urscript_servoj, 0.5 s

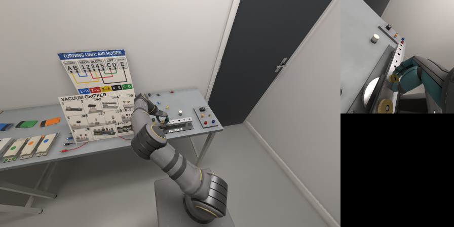R joints -54 55 -52 74 7 83 113, 504 88 935, 1 0 -100, -23 -97 0, 21, tips 13 20 104, 18 54 105, 4 54 105. Torso joints 544. Base. Camera 19 142 1517, 68 -15 -72, -21 -98 0
servoj([-0.9455, 0.9517, -0.9123, 1.2952, 0.1235, 1.4461, 1.9660])
rq_move(188)
set_thumb([0.013, 0.020, 0.104])
set_index([0.018, 0.054, 0.105])
set_middle([0.004, 0.054, 0.105])
set_torso([0.544])
set_base([0.000, 0.000, 0.0000])

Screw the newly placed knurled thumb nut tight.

servoj([-0.9003, 0.9959, -0.9062, 1.2082, 0.1650, 1.5492, 2.0386])
rq_move(235)
set_thumb([0.015, 0.030, 0.102])
set_index([0.017, 0.046, 0.103])
set_middle([0.004, 0.050, 0.104])
set_base([0.000, 0.000, 0.0001])
